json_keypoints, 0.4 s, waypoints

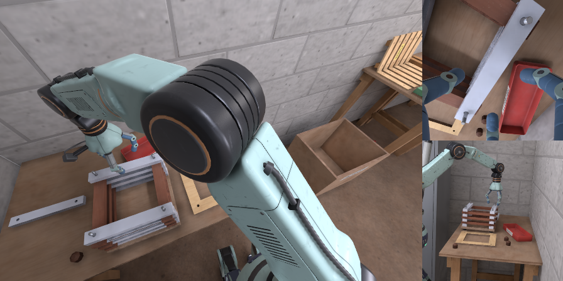R 399 419 200, 1 0 -100, 99 13 1, 80, tips 0 -48 146, 41 24 146, -41 24 146. Base. Head -13 53. Camera 47 194 681, 59 -13 -80, -22 -98 0
{"arm": {"points": [397.9, 419.3, 319.7, 349.4, 412.4, 199.3, 448.1, 425.5, 200.0], "thumb": [0.0, -48.3, 146.3], "index": [41.3, 23.9, 146.2], "middle": [-41.1, 23.7, 146.5]}, "base": [0.0, 0.0, 0.000], "head": [-0.218, 0.921]}

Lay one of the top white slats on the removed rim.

{"arm": {"points": [397.6, 418.3, 315.7, 349.0, 411.9, 195.2, 448.3, 425.1, 196.1], "thumb": [0.0, -48.9, 146.2], "index": [41.3, 24.0, 146.1], "middle": [-41.8, 24.2, 146.5]}, "base": [-0.1, -0.2, 0.000]}
